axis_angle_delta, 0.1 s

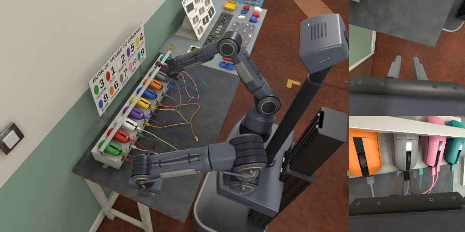R 607 -278 104, 28 -41 -87, 2 -90 43, 13. L 372 426 237, 1 -9 -100, -98 -19 0, 26. Base. Camera 147 739 1187, 24 -57 -79, -91 -41 2

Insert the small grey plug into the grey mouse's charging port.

right position: -0.1 0.0 0.0; rotation: -0.37 0.81 -0.46 0.2; gripper: 2.4
left position: 0.0 0.0 0.0
base: 0.0 0.0 0.0
